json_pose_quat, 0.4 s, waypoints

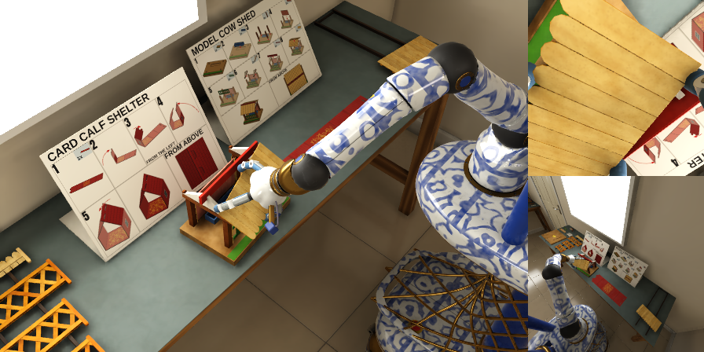R 438 513 163, 65 9 -75, 70 31 64, 126, tips 0 -77 146, 58 36 149, -58 36 149. Base. Camera -174 1122 1207, 44 -49 -75, -74 -67 0
{"arm": {"position": [0.438, 0.513, 0.163], "rotation": [0.256, 0.538, 0.767, 0.240], "gripper": 0.126, "thumb": [0.000, -0.077, 0.146], "index": [0.058, 0.036, 0.149], "middle": [-0.058, 0.036, 0.149]}, "base": [0.000, 0.000, 0.000]}

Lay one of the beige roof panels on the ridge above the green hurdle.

{"arm": {"position": [0.456, 0.512, 0.179], "rotation": [0.261, 0.597, 0.701, 0.291], "gripper": 0.110, "thumb": [0.000, -0.065, 0.149], "index": [0.053, 0.030, 0.150], "middle": [-0.051, 0.030, 0.150]}, "base": [-0.001, 0.000, 0.001]}
